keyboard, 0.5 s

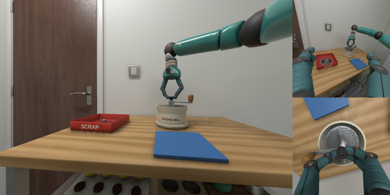R 130 -6 499, 1 100 0, -91 0 41, 20, tips 0 -18 144, 12 17 145, -12 20 146. L -308 -178 145, 59 7 81, 81 -8 -58, 126, tips 0 75 145, 12 -74 147, -12 -74 147. Base. Head -25 0. Camera 141, 0 0 100, 100 0 0

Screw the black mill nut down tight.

R> f1 q1 z4 thumb 0 -20 7 index 0 12 3 middle 0 17 5
